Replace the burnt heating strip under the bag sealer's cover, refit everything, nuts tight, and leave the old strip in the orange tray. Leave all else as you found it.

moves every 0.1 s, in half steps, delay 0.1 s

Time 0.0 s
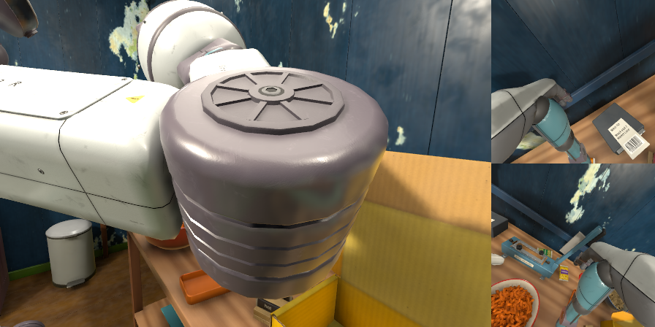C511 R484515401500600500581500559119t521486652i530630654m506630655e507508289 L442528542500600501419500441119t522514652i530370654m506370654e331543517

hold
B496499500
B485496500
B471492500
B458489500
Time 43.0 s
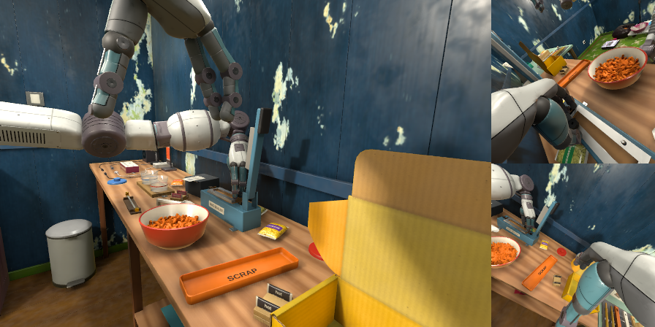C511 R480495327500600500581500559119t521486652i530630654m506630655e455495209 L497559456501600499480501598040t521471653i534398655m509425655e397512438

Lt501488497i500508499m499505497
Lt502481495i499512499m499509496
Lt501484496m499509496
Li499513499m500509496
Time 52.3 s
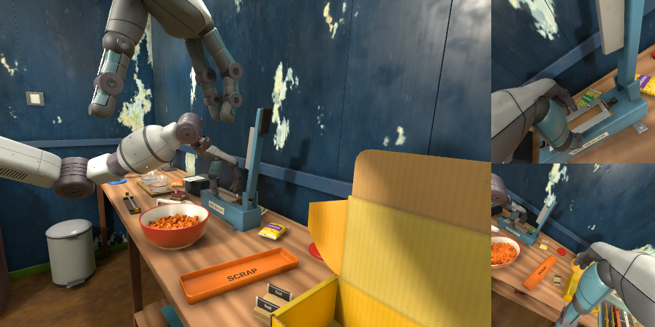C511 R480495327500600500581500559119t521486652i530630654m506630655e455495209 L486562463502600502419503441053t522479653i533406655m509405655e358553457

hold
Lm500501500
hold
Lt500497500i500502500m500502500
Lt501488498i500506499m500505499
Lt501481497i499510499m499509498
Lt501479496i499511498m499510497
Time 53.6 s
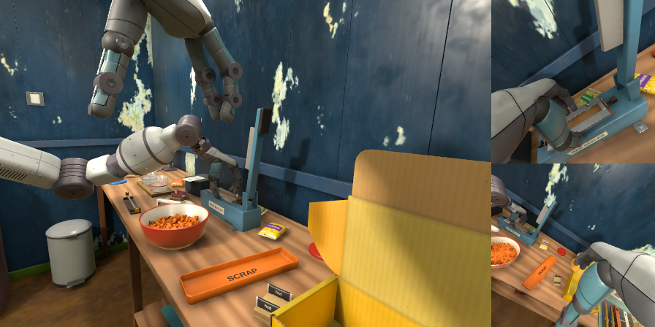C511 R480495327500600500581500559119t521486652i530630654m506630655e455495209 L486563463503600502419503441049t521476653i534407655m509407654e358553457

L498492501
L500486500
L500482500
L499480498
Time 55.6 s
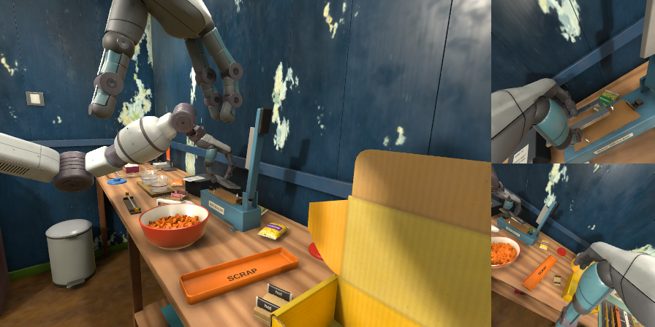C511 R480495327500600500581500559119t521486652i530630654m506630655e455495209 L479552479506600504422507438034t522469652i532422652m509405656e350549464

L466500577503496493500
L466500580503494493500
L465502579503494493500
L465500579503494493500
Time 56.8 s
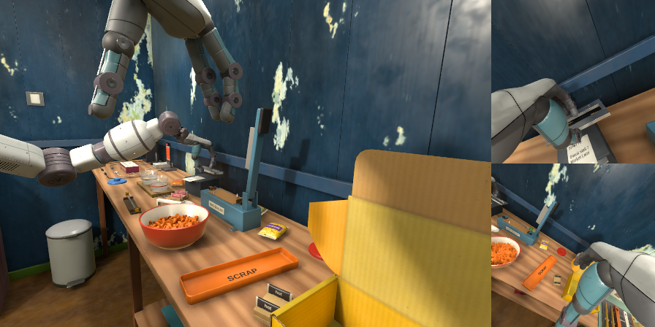C511 R480495327500600500581500559119t521486652i530630654m506630655e455495209 L458553529518598509431520431034t522469652i532422652m509405656e327547474

L486518529t500484497
L494520512
L500512503502500499500
L500504500
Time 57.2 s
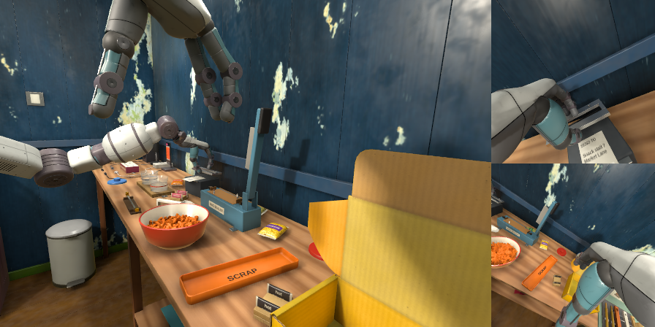C511 R480495327500600500581500559119t521486652i530630654m506630655e455495209 L455557535519598510432521430035t521469653i532422652m509405656e325548474

hold
hold
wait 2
L502500499
hold
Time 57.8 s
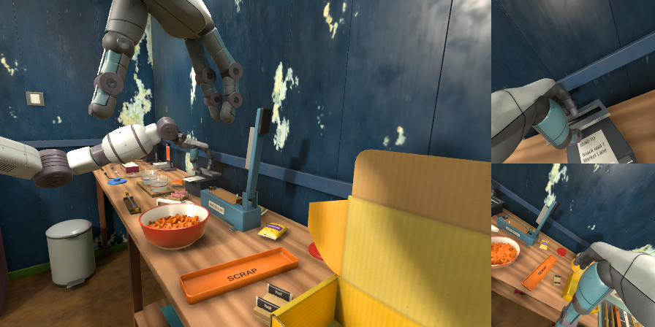C511 R480495327500600500581500559119t521486652i530630654m506630655e455495209 L456557535520597511432522430035t521469653i532422652m509405656e325549474

hold
hold
L500504500
L500510500497498500500
L497514500496498501500
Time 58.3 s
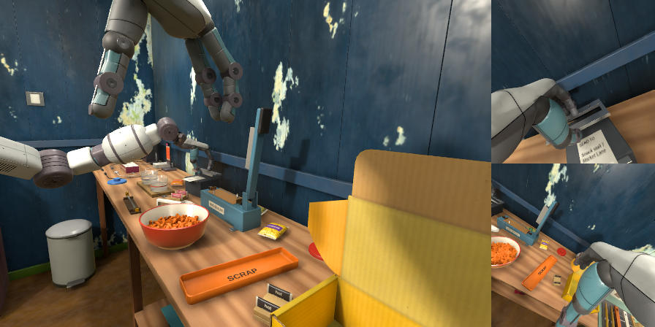C511 R480495327500600500581500559119t521486652i530630654m506630655e455495209 L456559535520597510432521430035t521469653i532422652m509405656e325549473

L498512501
L498506501498500501500
Lt499484496m500520493
hold
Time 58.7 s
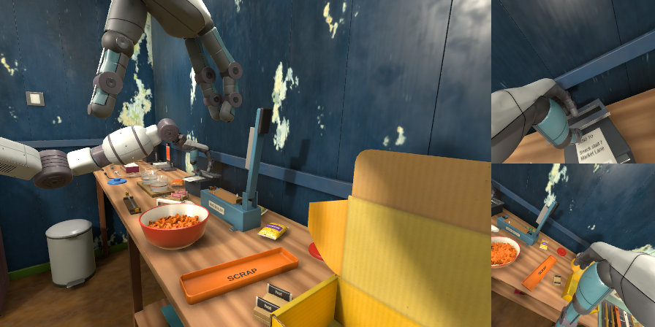C511 R480495327500600500581500559119t521486652i530630654m506630655e455495209 L455560534519598508432519429034t522468653i532422652m509405656e326549473

hold
Lt499489497m500516495
Lt500496499m500505498
Lt500501500m500499500
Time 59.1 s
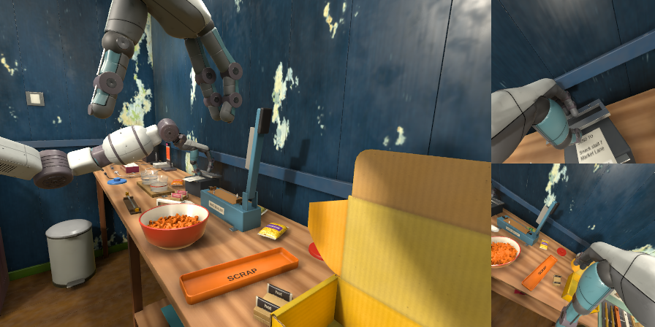C511 R480495327500600500581500559119t521486652i530630654m506630655e455495209 L455560534519598508432519429035t522469652i532422652m509405656e326549473

Li500499500
Lt500502500i500498500
Lm500499500
Lt500505501i500496501m500497500
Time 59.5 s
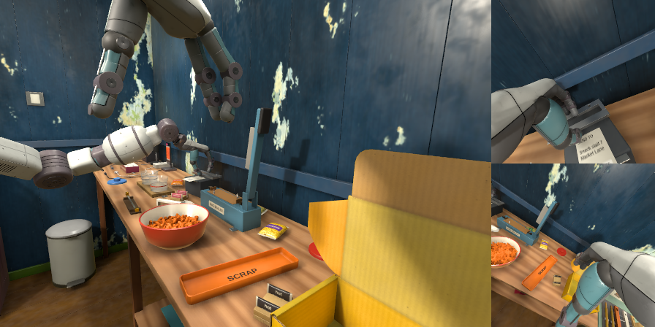C511 R480495327500600500581500559119t521486652i530630654m506630655e455495209 L455560534519598508432519429036t522469652i532421652m509403656e325549473

Lt500511501i500490501m500493499
Lt500518501i501485502m500493499
Lt499521501i501485502
Lt499523500m500500499
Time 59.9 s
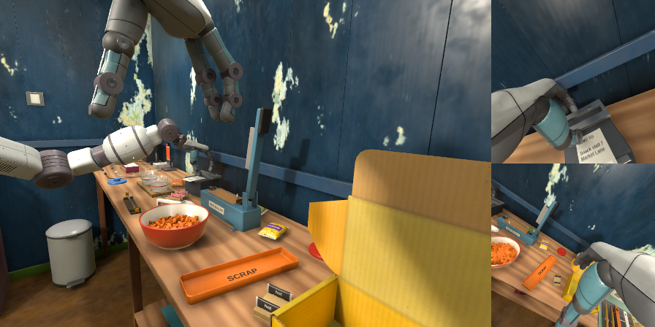C511 R480495327500600500581500559119t521486652i530630654m506630655e455495209 L456560535519598509432520429050t522472652i533406654m510396655e326549473

Lt499524500i500495500m500502499
Lt499523500i500498500m500503500
Lt499516500m500503500
Lt499511500
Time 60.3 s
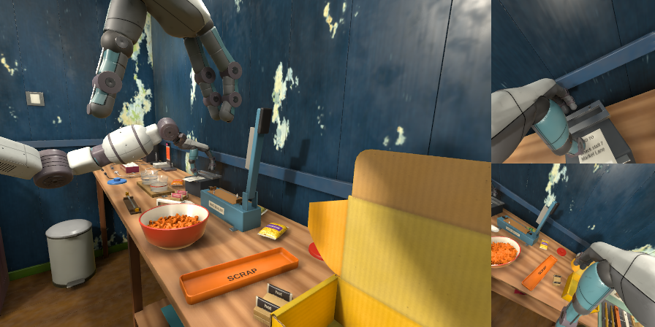C511 R480495327500600500581500559119t521486652i530630654m506630655e455495209 L455559534519598508432519429069t522490653i533401655m509399655e326549473

Lt499508500
Lt499506500
Lt499504500
Lt499503500
Lt499502500
Lt499500500
Lt499499500
Lt499498501
Lt499497501
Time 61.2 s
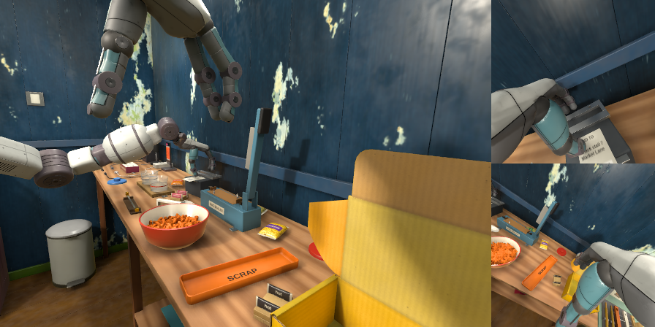C511 R480495327500600500581500559119t521486652i530630654m506630655e455495209 L455558534519598508432518429068t521489654i533401655m509400655e326549473

Lt499496501
Lt499496500
Lt499495500
Lt499494499
Lt499493499
hold
Lt500495500
hold
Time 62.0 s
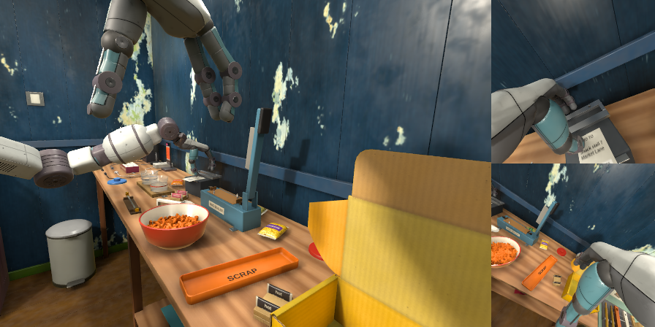C511 R480495327500600500581500559119t521486652i530630654m506630655e455495209 L455559534519598508432518429063t521484653i533401655m509400655e326549473

hold
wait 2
L502500503
L501488502
L501470494500504503500t500501500
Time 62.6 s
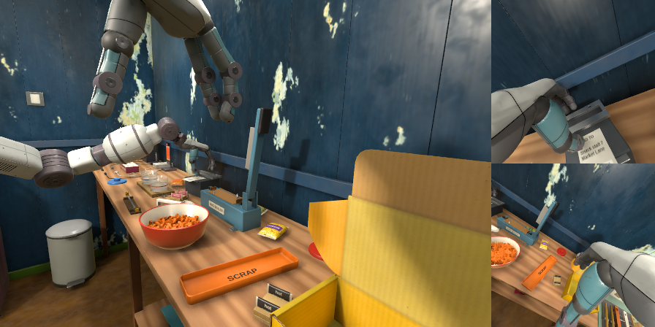C511 R480495327500600500581500559119t521486652i530630654m506630655e455495209 L456558534519598508432519429060t521481653i533401655m509400655e326548474

L497458485497510510500t500502500
L496460471495520518500
L497474461493526525500t500502500
L499486464492524523500
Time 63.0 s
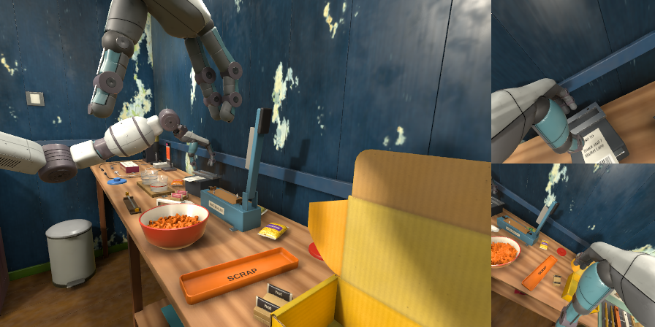C511 R480495327500600500581500559119t521486652i530630654m506630655e455495209 L454551529508600503422508438062t521483653i533401655m509400655e330542476

L500492476494516516500
L498496487497508510500
hold
hold
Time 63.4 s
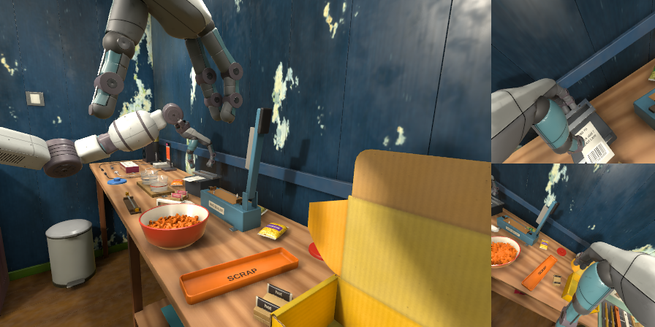C511 R480495327500600500581500559119t521486652i530630654m506630655e455495209 L454550525500600500417500444063t521484653i533401655m509400655e333539476

hold
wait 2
L501502502
hold
hold
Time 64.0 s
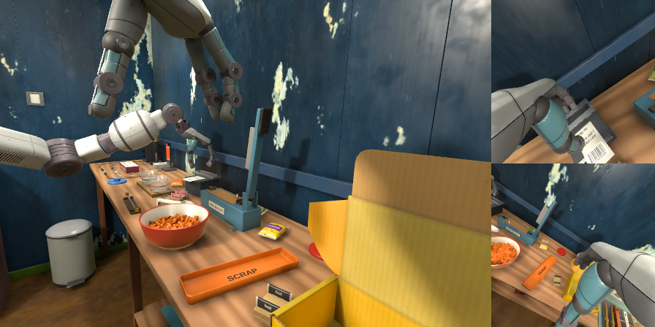C511 R480495327500600500581500559119t521486652i530630654m506630655e455495209 L454550525500600500417500444063t521484653i533401655m509400655e333539476

hold
Li500498500m500501500
Lt500507501i497491501m498514494
Lt500518501i494481501m498536475
Lt501522500i491476499m499541452
Lt501521498i493481497m500527450
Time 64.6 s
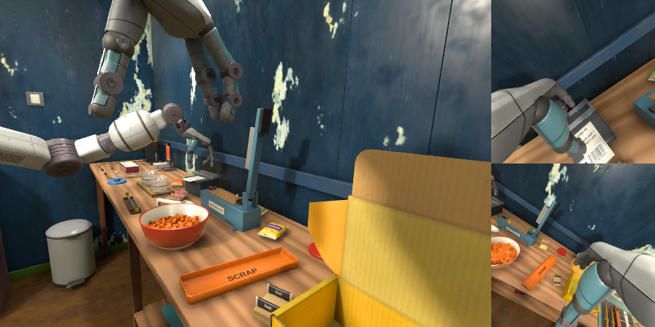C511 R480495327500600500581500559119t521486652i530630654m506630655e455495209 L454550525500600500417500444072t521501654i527380656m507437626e333539476

Li494490497m501510472
Lm501501487
Lt500502499m501500494
hold
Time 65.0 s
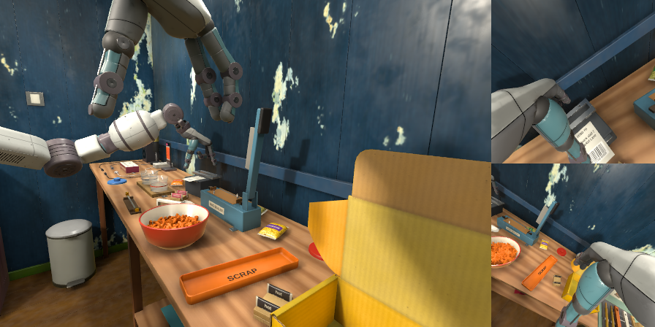C511 R480495327500600500581500559119t521486652i530630654m506630655e455495209 L454550525500600500417500444084t522513652i522371653m508446594e333539476

L504502492500506500500t500493501i500504501m500500499
L511502480500518500500t500490501i500508502
L519502465500536500500t500488501i500510501e502498499
L530504445500552500500t500489500i500510500e510496498
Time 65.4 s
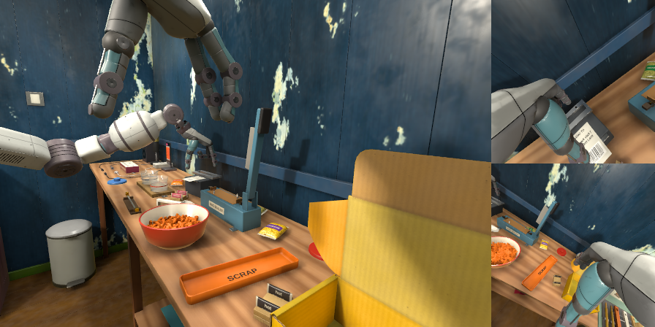C511 R480495327500600500581500559119t521486652i530630654m506630655e455495209 L456550521500600500410500456070t522503653i522379655m508446593e333539476

L535504431499564498500t499489500i500509500
L539506424499572498500t499489500i500509500
L540504425499574498500t500491498i500510500
L542504424500574500500t501490491i500511495
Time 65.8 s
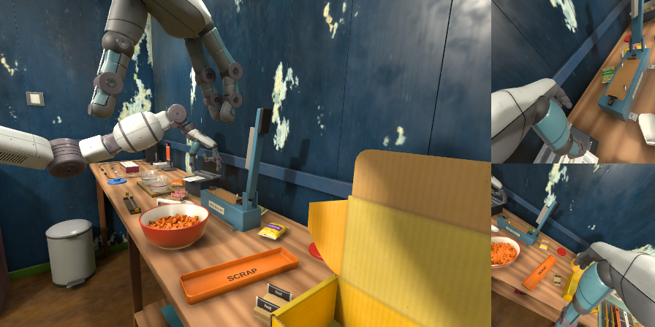C511 R480495327500600500581500559119t521486652i530630654m506630655e455495209 L464552506500600501400500505050t521489653i522392654m508446593e340538474

L540504425498574501500t502489484i501510489
L541506422498574501500t502491483i502509485
L540510425497570500500t502493489i503508486
L537518430500566500500t501493495i502509492
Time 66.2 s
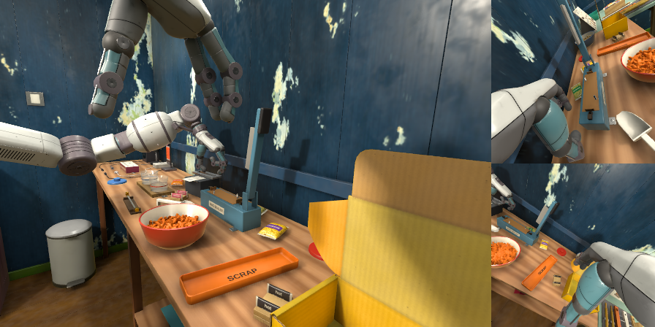C511 R480495327500600500581500559119t521486652i530630654m506630655e455495209 L472553490501600500417500555030t524476635i524407638m508446593e355534468

L526528447500550500500t500491499i501509497
L514532471498528501500t500491500i501510500
L503528490498510501500t500495500i502510500
Lt500496500i501511500
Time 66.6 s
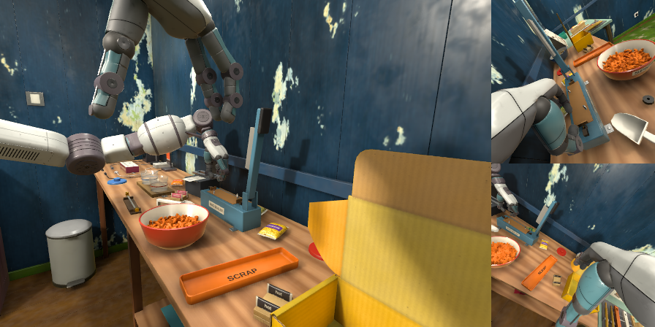C511 R480495327500600500581500559119t521486652i530630654m506630655e455495209 L476559482500600500433500574013t524466633i526419636m508446593e363533464

L500504500t500494500i501505500
Lt500493500i500504500
Lt500503499i500502499
Lt500500498i501507498m500500497
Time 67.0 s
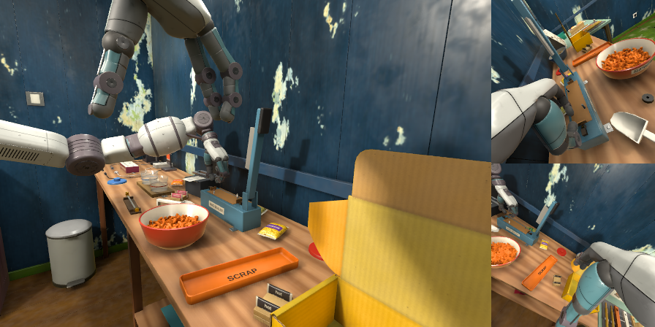C511 R480495327500600500581500559119t521486652i530630654m506630655e455495209 L476560482500600500433500574005t524461633i527426635m508446593e363534464

Lt500501500i500501500m500500499
Lt500497501i500499501m500500501
Lt500496501
Lt500497499i500501499m500500501
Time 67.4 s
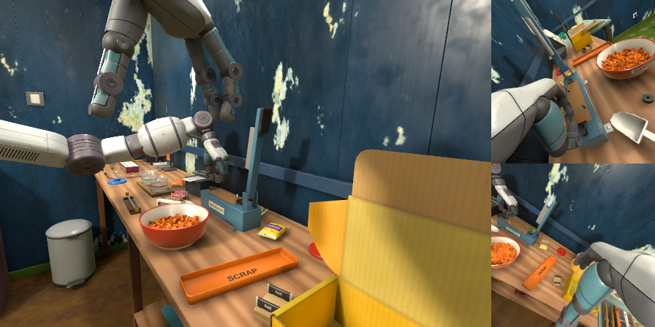C511 R480495327500600500581500559119t521486652i530630654m506630655e455495209 L476560482500600500433500574003t524460633i527427635m509446593e363534464

Lt500498500i500499500
Lt500498500
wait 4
L500498500
hold
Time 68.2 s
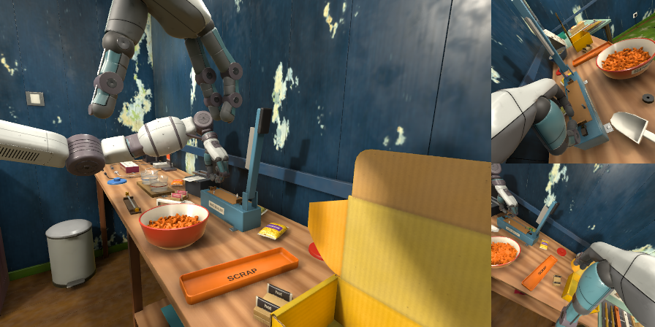C511 R480495327500600500581500559119t521486652i530630654m506630655e455495209 L476560482500600500433500574001t524457633i527426635m509446593e363533464

hold
hold
L498510501
L498520501
L500524500500498500500
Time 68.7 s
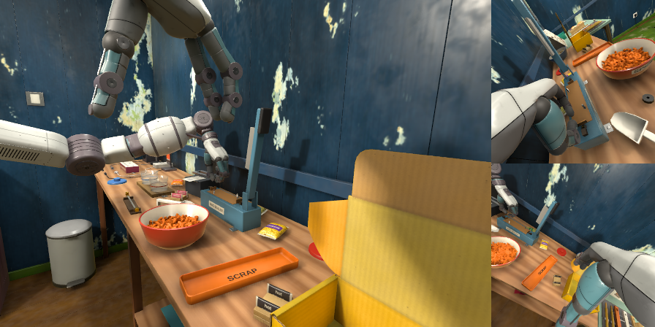C511 R480495327500600500581500559119t521486652i530630654m506630655e455495209 L476561482500600500433500574001t524457633i527426635m509446593e363534464

L500520500
L500518500
L500514500
hold
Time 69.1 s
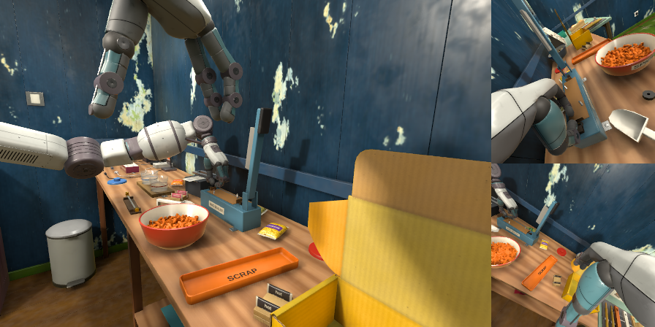C511 R480495327500600500581500559119t521486652i530630654m506630655e455495209 L476565483500600500432500573001t524457633i527426635m509446593e362536463

hold
hold
Lt500497500i500503500
Lt499495500i500505500
Lt500496500
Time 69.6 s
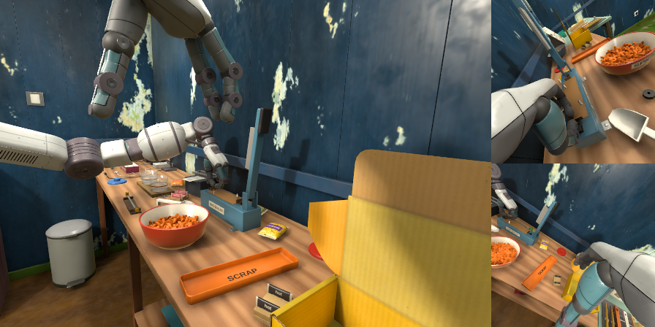C511 R480495327500600500581500559119t521486652i530630654m506630655e455495209 L476565482500600500432500573000t524456633i527428635m509446593e362536463

Lt500496500i501505500
Lt500497500i501505500
Lt500496500
Lt500499499i500502499
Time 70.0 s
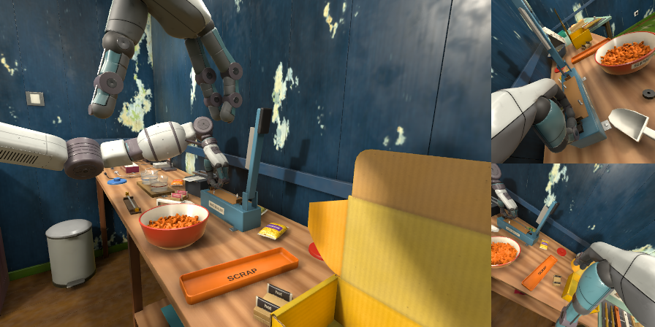C511 R480495327500600500581500559119t521486652i530630654m506630655e455495209 L476565482500600500432500573000t524451634i528434636m509446593e362536463

Lt500497498i500503498m500501496
Lt501492495i501508495
Lt503486492i503513492m500500496
Lt503483491i503516490m500500496
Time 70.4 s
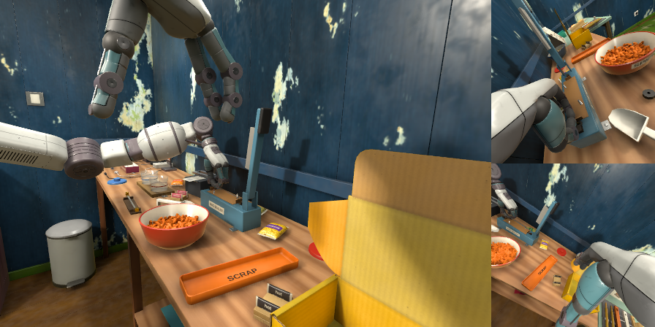C511 R480495327500600500581500559119t521486652i530630654m506630655e455495209 L476565482500600500432500573000t524451633i528434636m509447589e362536463

Lm500500496
L500494500t503483490m500500496
L499484498i503517489m500500496
L500474497m500500496
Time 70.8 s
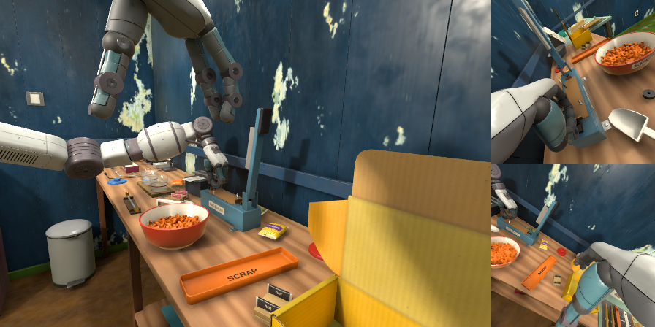C511 R480495327500600500581500559119t521486652i530630654m506630655e455495209 L476565482500600500432500573000t525450634i529434636m509446584e362536463

L500468497
L499470496500496500500m500499497
L493482493500490500500e481502511
L489498491500488500500
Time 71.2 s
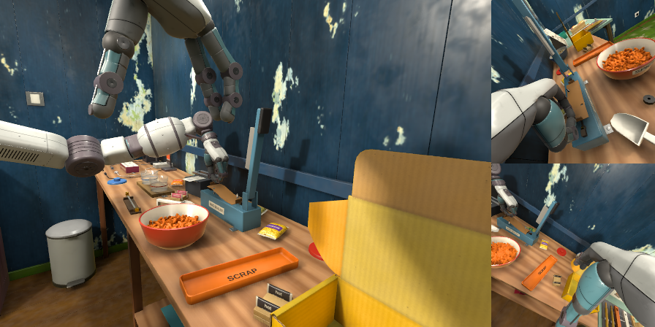C511 R480495327500600500581500559119t521486652i530630654m506630655e455495209 L476559481500600500430500572000t524450634i527434636m509446580e361535465

L488508494500490500500m500499499
L492512496498494501500
hold
hold
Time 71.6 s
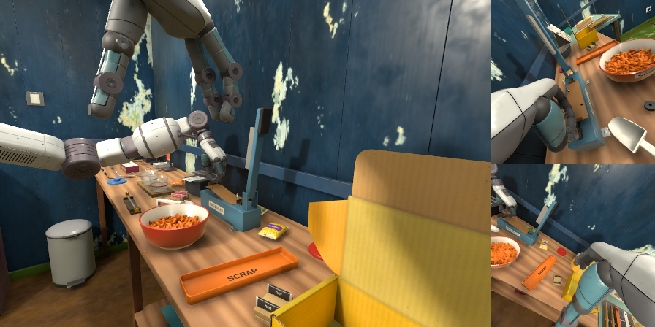C511 R480495327500600500581500559119t521486652i530630654m506630655e455495209 L474560480500600500426500567000t524450634i527434636m509444579e358537465

hold
Lt503487493i503513492
Lt501495498i501505498
Lt500501500i500499500
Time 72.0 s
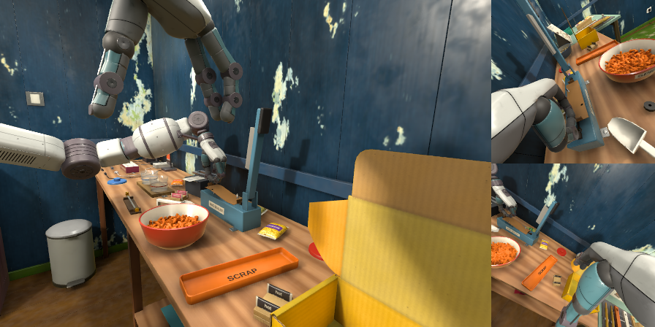C511 R480495327500600500581500559119t521486652i530630654m506630655e455495209 L474560480500600500426500567000t524451634i527434636m509444579e358537465

hold
Lt500502500i500497500m500501502
Lt500505499i499495499m500501507
Lt500506499i499494499m500502509
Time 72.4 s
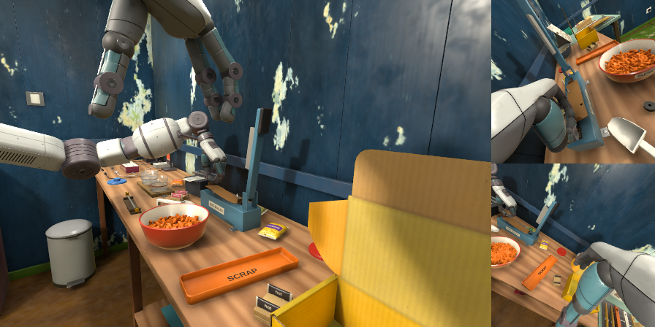C511 R480495327500600500581500559119t521486652i530630654m506630655e455495209 L474560480500600500426500567000t524452634i527431636m509445580e358537465

Lm500501509
Lt501502500m500500506
hold
Lm500499502
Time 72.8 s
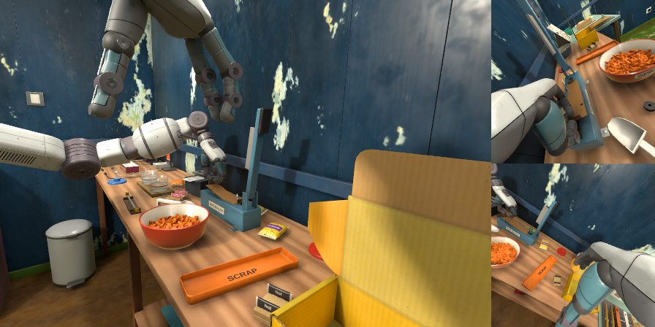C511 R480495327500600500581500559119t521486652i530630654m506630655e455495209 L474560480500600500426500567001t524457633i527426635m509446591e358537465

Lm500499502
hold
L496504498
L492508496500502500500
L492510496500504500500
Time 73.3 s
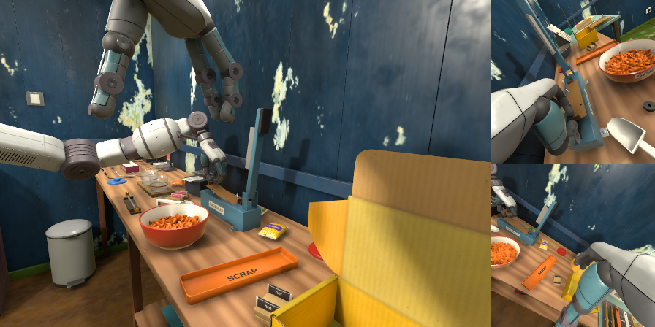C511 R480495327500600500581500559119t521486652i530630654m506630655e455495209 L473561479500600500427500568001t524457633i527426635m509445593e357538465

L494508495
hold
L499502498
hold
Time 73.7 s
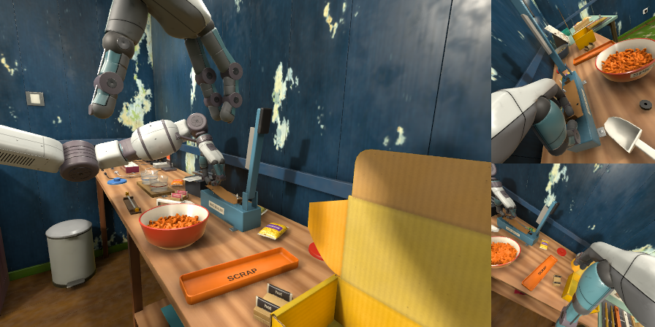C511 R480495327500600500581500559119t521486652i530630654m506630655e455495209 L472562479500600500427500569001t524457633i527426635m509445593e356539465

hold
Lt500497500i501504500
Lt500495500i501505500
Li501505500
